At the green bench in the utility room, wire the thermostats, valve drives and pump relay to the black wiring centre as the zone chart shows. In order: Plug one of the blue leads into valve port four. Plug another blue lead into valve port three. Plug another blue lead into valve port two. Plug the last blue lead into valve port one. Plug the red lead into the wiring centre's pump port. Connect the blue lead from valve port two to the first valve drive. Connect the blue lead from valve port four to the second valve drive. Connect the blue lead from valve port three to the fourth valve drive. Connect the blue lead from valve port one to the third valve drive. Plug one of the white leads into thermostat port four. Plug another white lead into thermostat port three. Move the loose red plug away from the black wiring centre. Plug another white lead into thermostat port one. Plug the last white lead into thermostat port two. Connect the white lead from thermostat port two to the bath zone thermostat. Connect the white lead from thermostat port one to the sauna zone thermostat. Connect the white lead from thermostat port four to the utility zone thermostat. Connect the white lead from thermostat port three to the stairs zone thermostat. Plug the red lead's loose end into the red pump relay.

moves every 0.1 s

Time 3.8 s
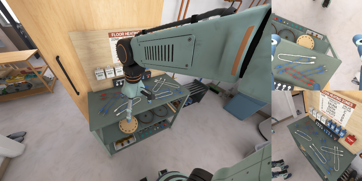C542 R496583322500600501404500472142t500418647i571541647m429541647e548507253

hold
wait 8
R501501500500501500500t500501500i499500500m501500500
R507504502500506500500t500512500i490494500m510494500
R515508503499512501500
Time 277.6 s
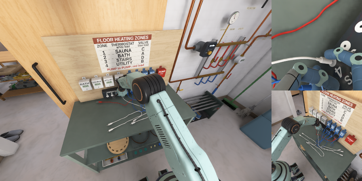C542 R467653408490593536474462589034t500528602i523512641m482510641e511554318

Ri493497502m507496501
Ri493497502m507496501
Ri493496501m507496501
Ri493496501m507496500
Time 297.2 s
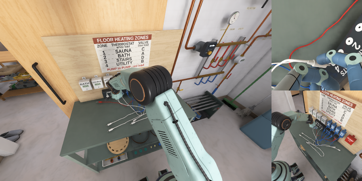C542 R460642389493593537482463591018t500527600i511502633m488503634e508542307

R485513533500493501500
R490519524
R494524514501498500500
R497524507
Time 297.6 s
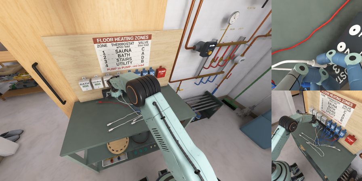C542 R454649401490593535475463590018t500527600i511502633m488503634e505555315

R499521504
R500512502
R500504500
hold
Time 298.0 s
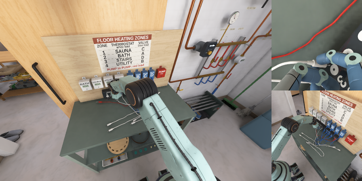C542 R454657403490593536474463589018t500527600i511502633m488503634e504558316

hold
hold
hold
hold
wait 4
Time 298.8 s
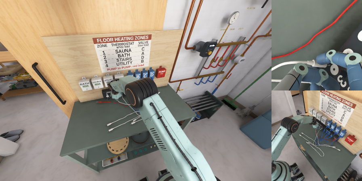C542 R454656402490593536474462589018t500527600i511502633m488503634e504558316

hold
hold
hold
hold
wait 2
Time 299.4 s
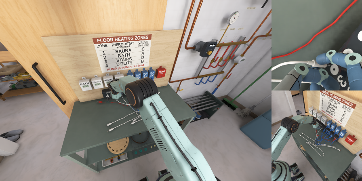C542 R454656402490593536474462589018t500527600i511502633m488503634e504558316

hold
hold
hold
hold
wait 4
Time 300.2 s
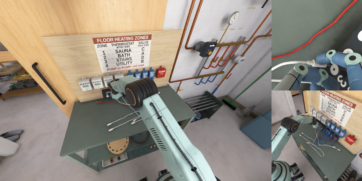C542 R454656402490593536474462589018t500527600i511502633m488503634e504558316

hold
hold
hold
hold
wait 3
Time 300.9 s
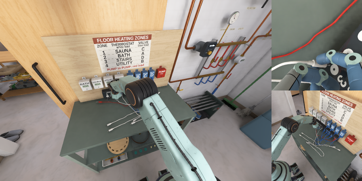C542 R454656402490593536474462589018t500527600i511502633m488503634e504558316

hold
hold
R500500503500501501500
R501499507500502501500
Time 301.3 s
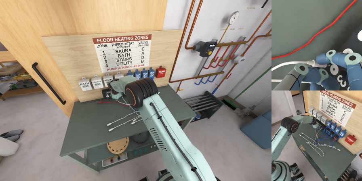C542 R454656403489593536475462589018t500527600i511502633m488503634e504558317

R502499508501502500500
R501498508501502500500
R500499507
R499500506500501500500
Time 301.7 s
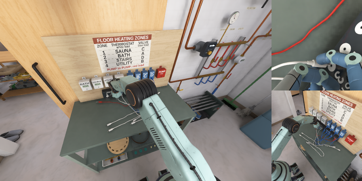C542 R454656406490592537477462590018t500527600i511502633m488503634e504560318

R499500506500501500500
R498499506
R498499505
R497500504
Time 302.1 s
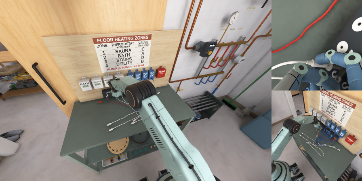C542 R454656408491592537478462590018t500527600i511500632m488501633e503563319

R498501504
R499502504
R499501505
R499499505
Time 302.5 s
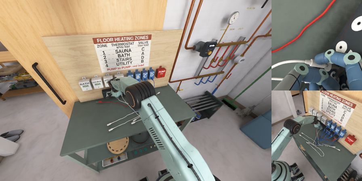C542 R453656410491592537478462590018t500527600i511499632m488500633e503564320

R499499504
hold
hold
Rt500501502i509505502m493504500
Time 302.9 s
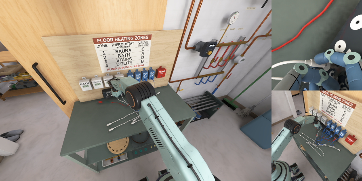C542 R453656410491592537478462590018t500527600i511498632m488500632e503565320

Ri511512508m489512508
Rt500501502i509514508m490514507
Rt500501500i512512506m488512506
Rt500498498i513510506m489506505
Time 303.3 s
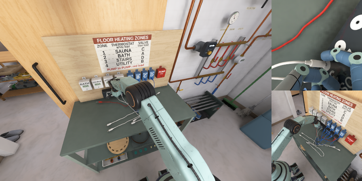C542 R453656410490592537478461590033t500528601i520507638m478510638e503564320

Rt500497499i514510505m487505504
Rt500499497i514511505m488504504
Rt500501499i513513504m487504503
Rt500501500i510515504m489503503
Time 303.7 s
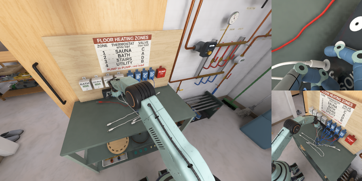C542 R453656410490592538478461589041t500527598i528508641m473511641e503564320

Rt500501502i506517503m490502503
hold
hold
R502499500t500501503i493501498m503498498
